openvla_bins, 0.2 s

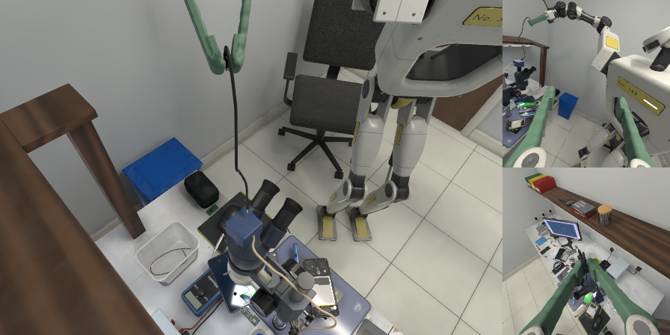R -30 -129 385, 12 99 2, -98 12 -15, 4. L 670 -143 555, -86 -33 38, 48 -76 44, 124. Camera 960, 5 -59 -81

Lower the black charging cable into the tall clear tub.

128 128 128 128 128 128 1 128 128 128 128 128 128 255
